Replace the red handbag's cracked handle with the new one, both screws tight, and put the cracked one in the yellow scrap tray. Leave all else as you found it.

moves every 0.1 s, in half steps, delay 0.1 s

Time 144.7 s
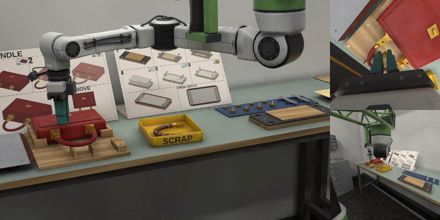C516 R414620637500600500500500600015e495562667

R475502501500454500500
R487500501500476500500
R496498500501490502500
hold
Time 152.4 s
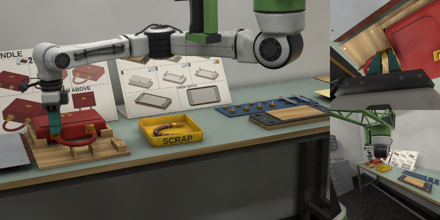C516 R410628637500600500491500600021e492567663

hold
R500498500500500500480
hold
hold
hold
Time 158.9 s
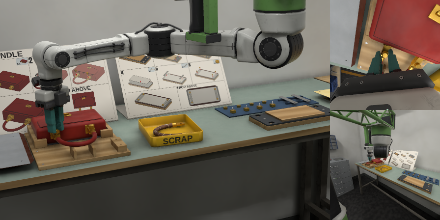C516 R410627637500600500542500591021e492566663

R500506500500394500500
R500504500500432500500
hold
hold
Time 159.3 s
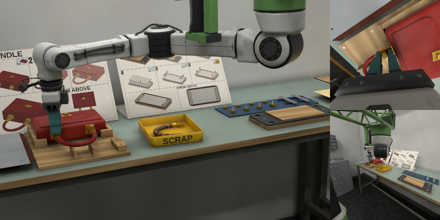C516 R410628637500600500492500600021e492567663

hold
R500500500500500500480
hold
hold
hold
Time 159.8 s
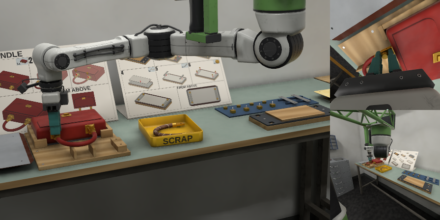C516 R410628637500600500492500600016e492567663

hold
hold
R500498500500508500500
R500498500500548500500e503496501
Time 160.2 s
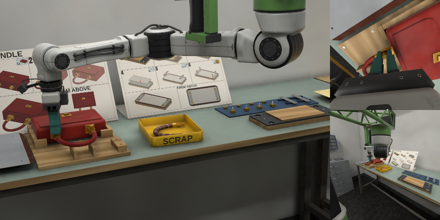C516 R410628637500600500494500600015e492567663

R500498500500590500500
R500498500500610500500e500498500
R500498500500612500500
R500498500500614500500e503496503
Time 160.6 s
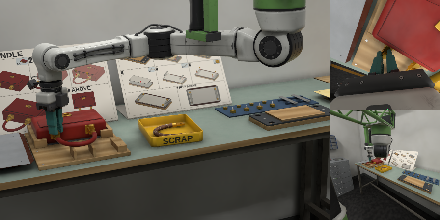C516 R410628637500600500563500578015e492567663

R500498500500614500500
R500498500500614500500
R500498500500614500500e497498499
R500498500500614500500
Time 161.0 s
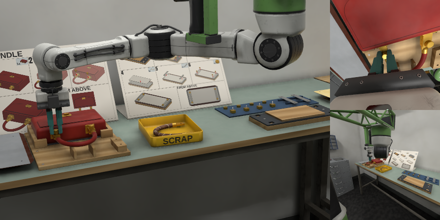C516 R410628637500600500600500493015e492567663

R500498500500614500500e497496499
R500498500500614500500
R500498500500614500500e497498499
R500498500500614500500
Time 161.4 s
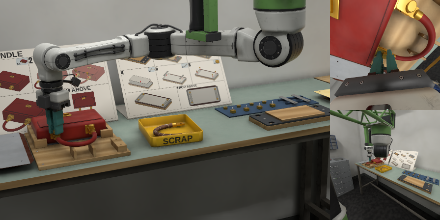C516 R410628637500600500569500428015e493567664

R500498500500614500500e497500499
R500498500500612500500
R500498500500612500500e497496499
R500498500500614500500
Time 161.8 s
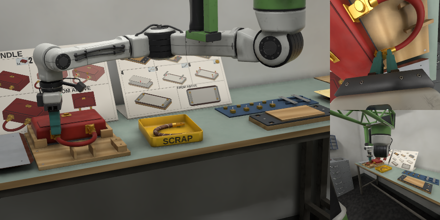C516 R411628637500600500481500402015e493567664

R500498500500614500500
R500498500500614500500e500496500
R500498500500614500500
R500500500500614500500
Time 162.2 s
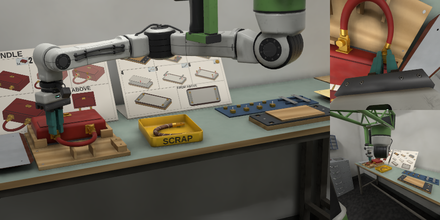C516 R410628637500600500420500440015e493567663

R500500500500614500500e499500498
R500500500500614500500
R500500500500614500500e503498501
R500500500500614500500
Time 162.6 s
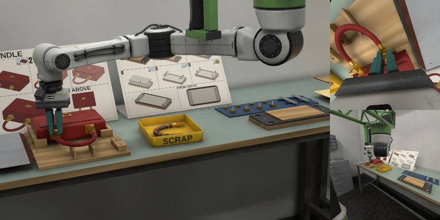C516 R410628637500600500405500531015e492567663

R500500500500606500510
R500500500500566500506
R500500500500524500500e503492501
hold
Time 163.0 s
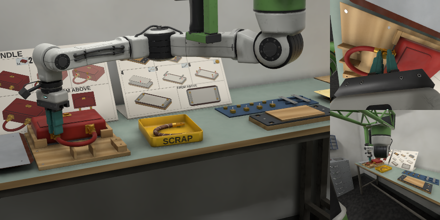C516 R410628637500600500425500566019e492567663

R500498500
hold
R500498500500492500500
R500494500500452500500
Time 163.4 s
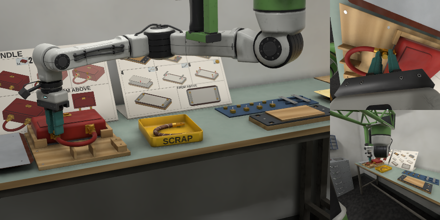C516 R410628637500600500421500561020e492567663

R500490500500410500500
R500492500501388502500e501492504
R500496500500384500500
R500498500500384500500
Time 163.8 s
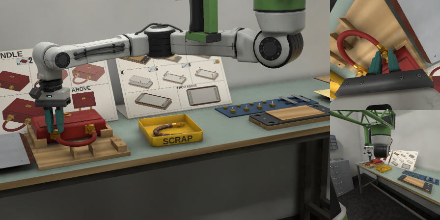C516 R410627638500600500400500495021e492566663

R502500499500384500500e498500501
R503500501500384500500
R500498500500384500500
R500500500500384500500e500500500
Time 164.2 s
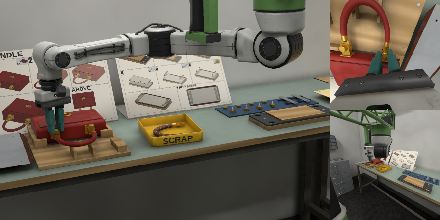C516 R410627637500600500439500421021e493567664

R500498500500384500500
R500500500500384500500e500494500
R500502500500384500500
R500498500500384500500
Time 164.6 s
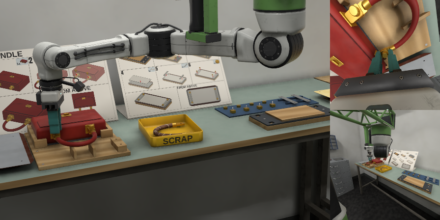C516 R410627637500600500521500402021e493566664

R502498499500386500500e497500499
R502500499500386500500
R500498500500384500500e497496497
R500500500500384500500
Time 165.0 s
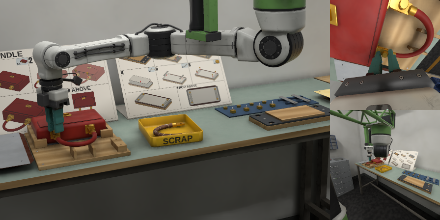C516 R410627637500600500588499452021e492566663

R500498500501384502500e498498501
R500498500501384502500
R500500500500384500500e499500498
R500506500500384500500
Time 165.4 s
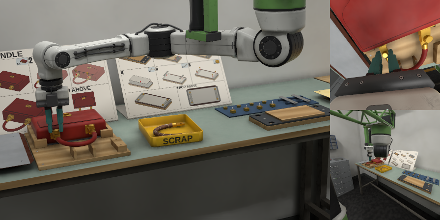C516 R410627637500600500593500536021e493566663

R500508500500392500500e503500501
R502506499500432500500
hold
R500496500500496500500
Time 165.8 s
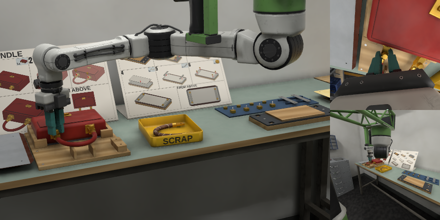C516 R410628637500600500563500577021e492566663

hold
hold
R500500500500502500480
hold
hold
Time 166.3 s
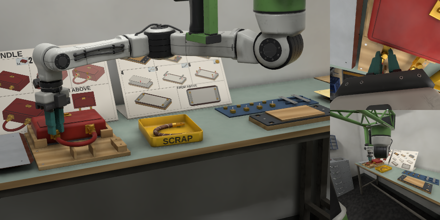C516 R410628637500600500564500577021e492567663

hold
hold
hold
R502498499500508500500
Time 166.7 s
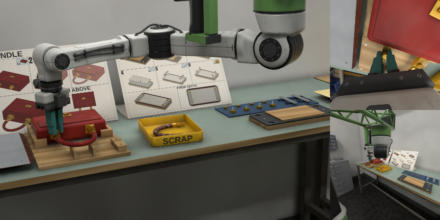C516 R410628637500600500564500577015e492567663

R502498499500548500500
R500498500500590500500
R500498500500610500500e500498500
R500500500500614500500
